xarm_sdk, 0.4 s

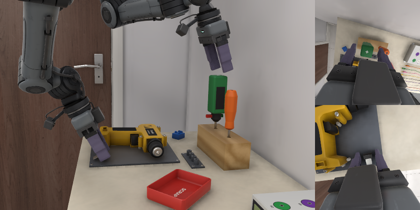R 124 -113 19, 46 0 -89, 0 -100 0, 44. L 454 -79 247, 34 2 -94, 7 -100 0, 66. Base. Camera 126 -878 297, 18 96 -19, 98 -18 2
right.set_servo_cartesian([124.4, -112.8, 19.3, -180.0, -27.3, 0.0])
right.set_gripper_position(396)
left.set_servo_cartesian([454.2, -79.2, 247.2, 180.0, -19.8, 4.1])
left.set_gripper_position(599)
base.move(0.0, 0.0, 0.0)

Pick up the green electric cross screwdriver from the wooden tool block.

right.set_servo_cartesian([123.9, -112.5, 35.7, -180.0, -27.3, 0.0])
left.set_servo_cartesian([453.2, -80.3, 235.1, 179.6, -20.0, 3.9])
base.move(-0.1, 0.0, 0.0)
